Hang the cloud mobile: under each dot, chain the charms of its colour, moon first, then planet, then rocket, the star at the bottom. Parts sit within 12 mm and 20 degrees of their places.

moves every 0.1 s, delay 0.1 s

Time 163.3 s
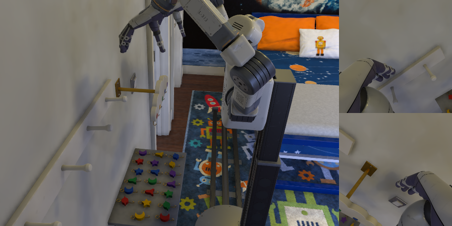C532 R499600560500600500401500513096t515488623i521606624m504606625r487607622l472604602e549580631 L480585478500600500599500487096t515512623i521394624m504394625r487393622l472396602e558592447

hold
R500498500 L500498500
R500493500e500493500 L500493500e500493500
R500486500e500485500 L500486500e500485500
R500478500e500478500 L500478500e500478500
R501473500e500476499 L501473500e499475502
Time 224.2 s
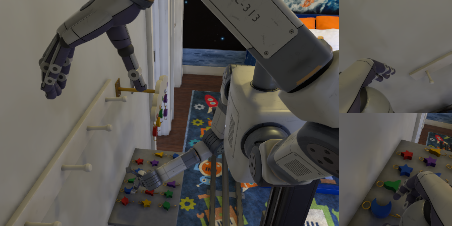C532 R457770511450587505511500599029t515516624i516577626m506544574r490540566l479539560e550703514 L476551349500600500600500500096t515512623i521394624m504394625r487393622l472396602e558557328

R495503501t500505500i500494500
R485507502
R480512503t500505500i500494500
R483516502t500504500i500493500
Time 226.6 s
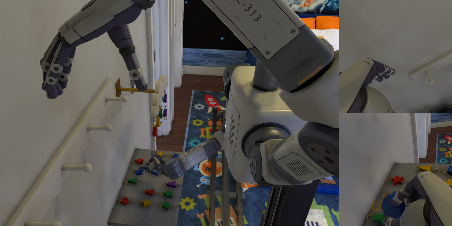C532 R469754524426567509512500599008t515528624i517558626m506544565r491540558l479540553e575698530 L476551349500600500600500500096t515512623i521394624m504394625r487393622l472396602e558557328

R540466527503501521500
R540467527503501521500
R540467527503500522500t502512497r500501499l500501499e534469524
R539467527503500522500e529468524
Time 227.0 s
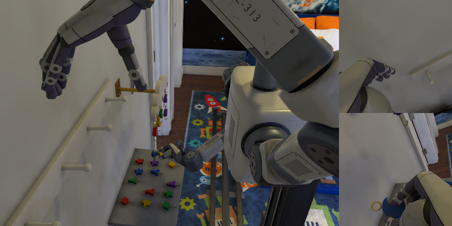C532 R486738536409541512513499599009t515528624i517558626m506545563r490541557l478541552e591688540 L476551349500600500600500500096t515512623i521394624m504394625r487393622l472396602e558557328

R538467527503500521500
R537465527503501521500
R532461525502501520500
R525454521502501518500
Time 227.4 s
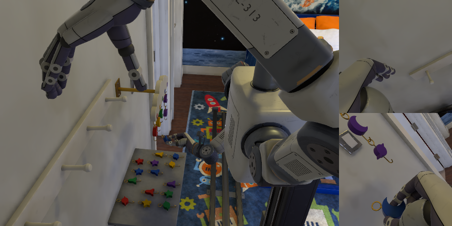C532 R500724546402514512512499599009t516528624i517558626m506545563r490542556l478542551e602675549 L476551349500600500600500500096t515512623i521394624m504394625r487393622l472396602e558557328

R513448516502500514500e509470519
R505444512502500511500e505470520
R499443510501500510500e502471519
R498445509501501509500e502474515
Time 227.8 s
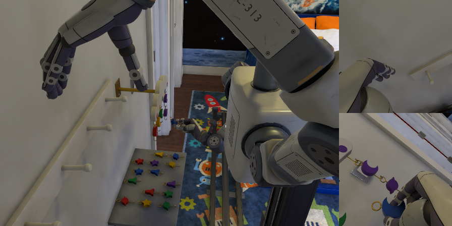C532 R507704553401494512512500599009t516528624i517558626m506545563r490542556l478542551e606663556 L476551349500600500600500500096t515512623i521394624m504394625r487393622l472396602e558557328

R499453507501501508500e501477513
R500465505501501506500
R500481503
R499492501
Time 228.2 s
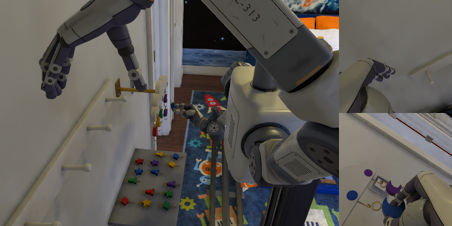C532 R507686556402485513513500599009t516528624i517558626m506545563r490542556l478542551e607654561 L476551349500600500600500500096t515512623i521394624m504394625r487393622l472396602e558557328

hold
hold
hold
R491500504497500500500
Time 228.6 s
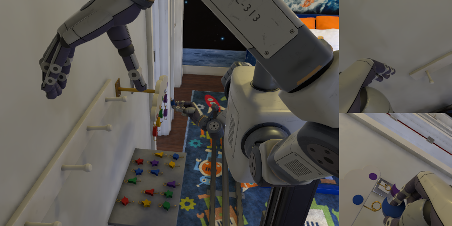C532 R506683556402483513514500599009t516528624i517558626m506545563r490542556l478542551e607653562 L476551349500600500600500500096t515512623i521394624m504394625r487393622l472396602e558557328

R482500507495499500500
R478500507495499500500
R482501504
R488501502
